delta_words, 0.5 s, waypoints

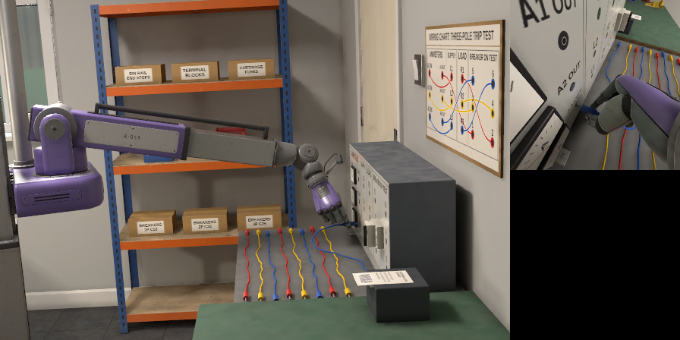R 240 528 1956, 46 87 16, 2 17 -99, 0, tips 16 36 122, 16 59 122, 7 33 74, -8 29 66, -17 31 59. Base. Camera 1391, -1 18 98, 100 5 0

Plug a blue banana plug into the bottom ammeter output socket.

R right 12 away 2t502523489i504476491m500500497r500500497l500500499 B500500500
